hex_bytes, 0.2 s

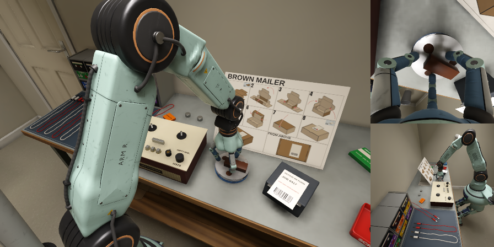R 113 590 456, 7 100 -2, 91 -7 -41, 62, tips 0 -39 146, 34 19 147, -34 20 146. Base. Camera 1454, -6 65 76, 100 8 0

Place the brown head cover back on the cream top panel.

800800800800800800A158008388007BD7E68018317E67FF800800800
